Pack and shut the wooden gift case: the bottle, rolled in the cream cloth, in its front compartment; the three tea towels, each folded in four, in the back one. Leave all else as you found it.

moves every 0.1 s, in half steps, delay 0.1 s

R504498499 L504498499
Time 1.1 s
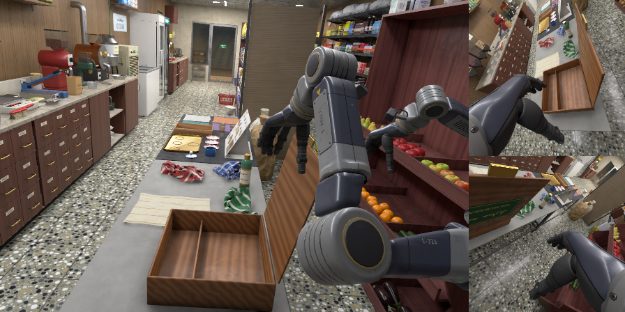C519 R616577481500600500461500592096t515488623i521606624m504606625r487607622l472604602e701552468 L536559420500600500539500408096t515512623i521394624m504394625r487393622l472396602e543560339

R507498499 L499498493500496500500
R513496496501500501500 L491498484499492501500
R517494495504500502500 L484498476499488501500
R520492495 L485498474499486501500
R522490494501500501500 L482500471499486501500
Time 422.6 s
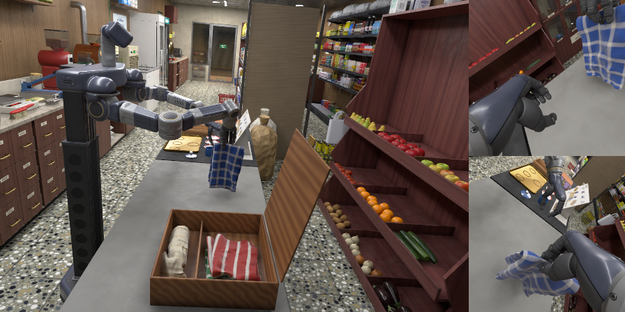C519 R499621631500600500499500600000t515535625i523550626m504551626r487547622l473549609e445581555 L486638690511596476404517524030t515475624i521431625m504431625r488430622l473428609e391584753

R497498497
hold
hold
hold
hold
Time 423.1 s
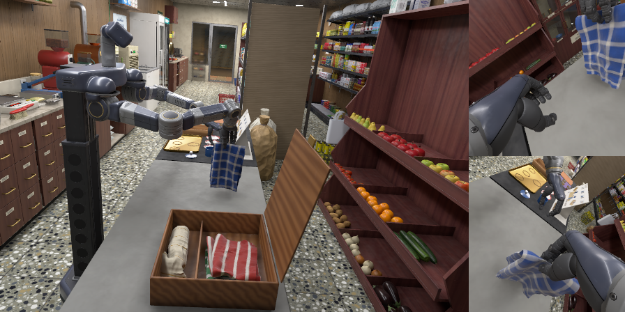C519 R499621631500600500498500600000t515535625i523550626m504551626r487547622l473549609e445581555 L486638690511596476404517524030t515475624i521431625m504431625r488430622l473428609e391584753

B500499500
B501494500
B501485500
B502475501
B503465501
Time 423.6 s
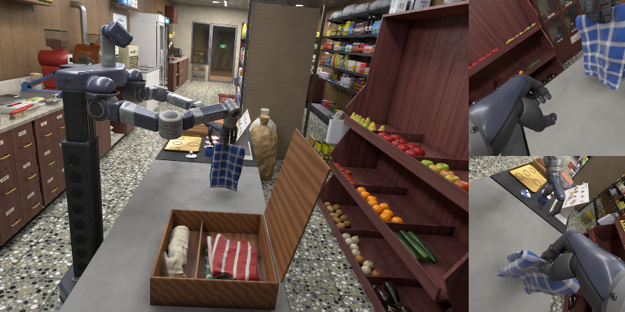C519 R500621629500600499498501600000t515535625i523550626m504551626r487547622l473549609e445581552 L486638688511596475404517524030t515475624i521431625m504431625r488430622l473428609e391584750

B504457501
B504449501
B505443501
B506439501
B506436501
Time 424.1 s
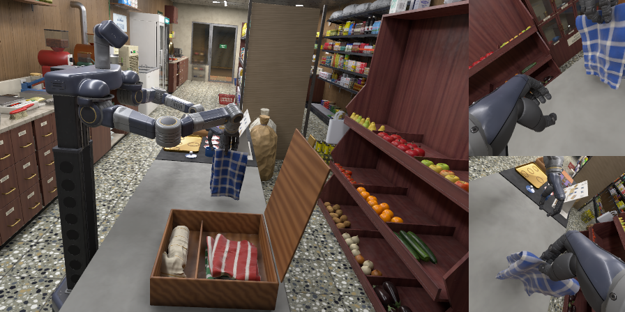C519 R502621600500600500498500600000t515535625i523550626m504551626r487547622l473549609e448581521 L489638660511596476404517523030t515475624i521431625m504431625r488430622l473428609e393584719

B506433501
B506432501
B505433502
B505435502
B505439501
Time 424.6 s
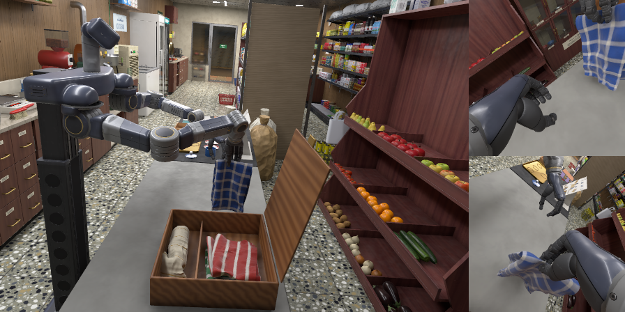C519 R506621564500600500497500600000t515535625i523550626m504551626r487547622l473549609e452581485 L492638624511596476404517523030t515475624i521431625m504431625r488430622l473428609e396584682

B505445501
B505451501
B504458501
B503467501
B502477500
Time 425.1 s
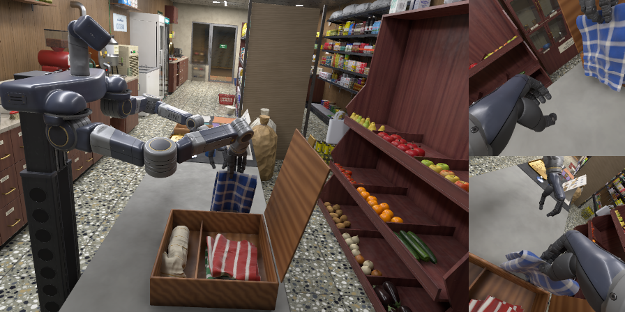C519 R509621537500600500497500600000t515535625i523550626m504551626r487547622l473549609e455581460 L495638597511596476404517522030t515475624i521431625m504431625r488430622l473428609e398584657

B501486500
hold
hold
hold
hold
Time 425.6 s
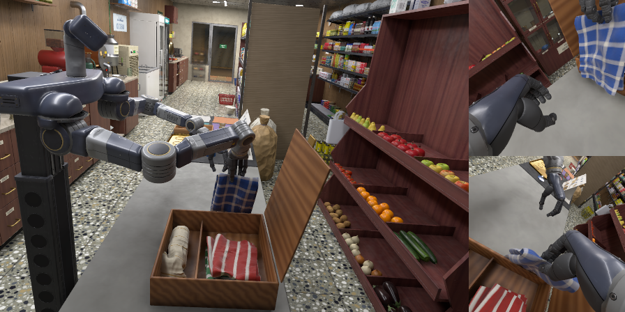C519 R509621533500600500497500600000t515535625i523550626m504551626r487547622l473549609e456581457 L495638593512596476404517522030t515475624i521431625m504431625r488430622l473428609e398584654

hold
hold
hold
hold
hold
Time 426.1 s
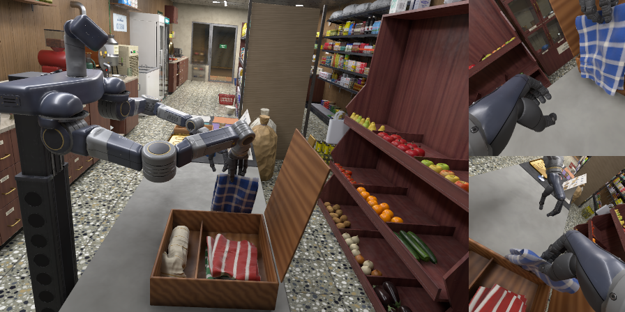C519 R509621533500600500497500600000t515535625i523550626m504551626r487547622l473549609e456581457 L495638592512596476404517522030t515475624i521431625m504431625r488430622l473428609e398584654

hold
hold
hold
hold
R498504489
R497510481501500499500
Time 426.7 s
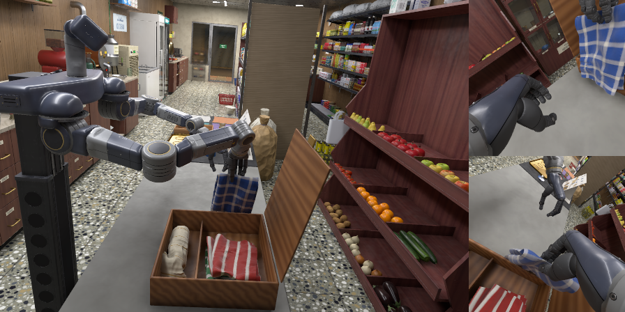C519 R509621533500600500497500600000t515535625i523550626m504551626r487547622l473549609e456581457 L495638593512596476404517522030t515475624i521431625m504431625r488430622l473428609e398584654

R497514476
R497516473503500497500
R497520470
R498522467503502497500
R496524463503502497500
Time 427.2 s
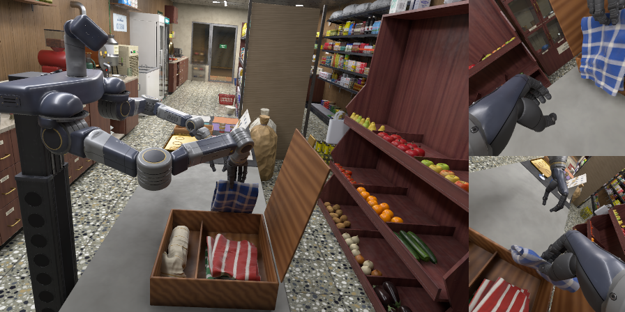C519 R509627525502600502498498600000t515535625i523550626m504551626r487547622l473549609e453586450 L495638593512596476404517522030t515475624i521431625m504431625r488430622l473428609e398584654

R497524460503500497500
R498526459503500497500e485516474
R498528459503502497500
R498530456503502497500
R497530454504500496500
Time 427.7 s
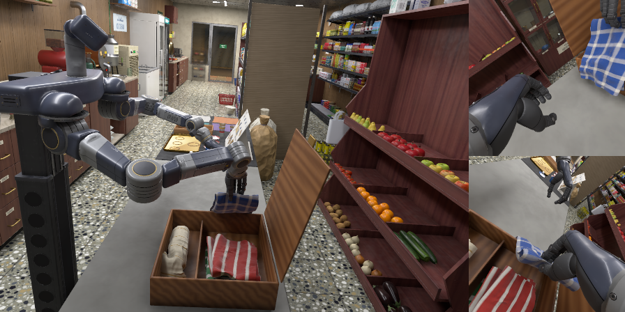C519 R509634515505600505499495600000t515535625i523550626m504551626r487547622l473549609e448592442 L495638592512596476404517522030t515475624i521431625m504431625r488430622l473428609e398584654

R497530454504500496500
R498530453503500495500
R498530453503500495500e479518476
R497530454504500496500e477518477
R497530454504502496500e476524482
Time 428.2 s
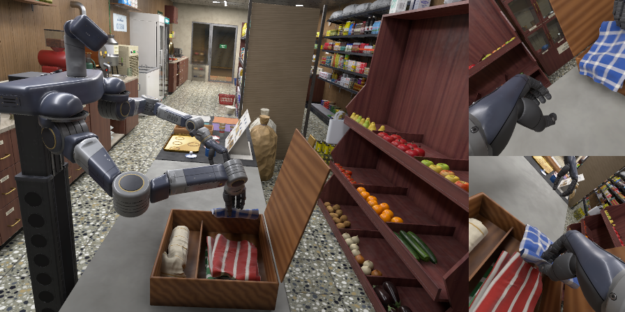C519 R509643503509599509498491600000t515536625i523550626m504551627r487548622l473549609e441598435 L495638592512596476404517522030t515475624i521431625m504431625r488430622l473428609e398584654

R497532454504502496500e478522485
R498530456504500496500
R497528457504500496500
R497528460504500496500
R497526460504500496500
